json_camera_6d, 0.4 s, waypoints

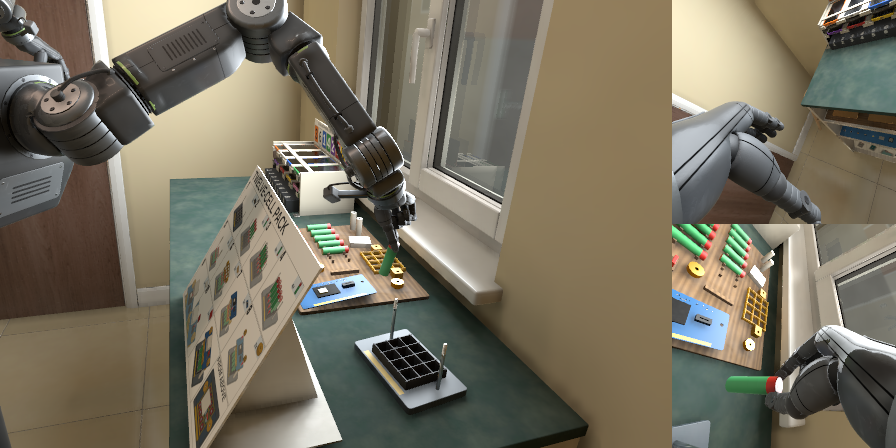R 104 31 817, 24 92 32, 21 -37 91, 7, tips 12 24 105, 14 50 105, 5 38 56, -8 35 49, -18 35 45. L -683 -333 1117, -6 93 37, -28 34 -90, 81, tips 13 10 103, 18 -89 104, 3 -90 105, -11 -90 102, -24 -88 86. Base. Camera 500, 6 -92 -38
{"right": {"position": [0.104, 0.031, 0.817], "rotation": [-0.947, 0.151, 0.283, 0.212, -0.368, 0.905], "gripper": 0.007, "thumb": [0.012, 0.024, 0.105], "index": [0.014, 0.050, 0.105], "middle": [0.005, 0.038, 0.056], "ring": [-0.008, 0.035, 0.049], "little": [-0.018, 0.035, 0.045]}, "left": {"position": [-0.683, -0.333, 1.117], "rotation": [0.959, 0.157, -0.238, -0.279, 0.345, -0.896], "gripper": 0.081, "thumb": [0.013, 0.010, 0.103], "index": [0.018, -0.089, 0.104], "middle": [0.003, -0.090, 0.105], "ring": [-0.011, -0.090, 0.102], "little": [-0.024, -0.088, 0.086]}, "base": [0.000, 0.000, 0.000]}

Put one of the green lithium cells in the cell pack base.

{"right": {"position": [0.165, 0.095, 0.679], "rotation": [-0.797, 0.224, 0.562, 0.482, -0.325, 0.813], "gripper": 0.000, "thumb": [0.014, 0.032, 0.103], "index": [0.014, 0.044, 0.103], "middle": [0.005, 0.038, 0.055], "ring": [-0.008, 0.035, 0.049], "little": [-0.018, 0.035, 0.045]}, "left": {"position": [-0.683, -0.333, 1.117], "rotation": [0.958, 0.159, -0.237, -0.279, 0.344, -0.897], "gripper": 0.081, "thumb": [0.013, 0.010, 0.103], "index": [0.018, -0.089, 0.104], "middle": [0.003, -0.090, 0.105], "ring": [-0.011, -0.090, 0.102], "little": [-0.024, -0.088, 0.086]}, "base": [0.000, 0.000, 0.000]}
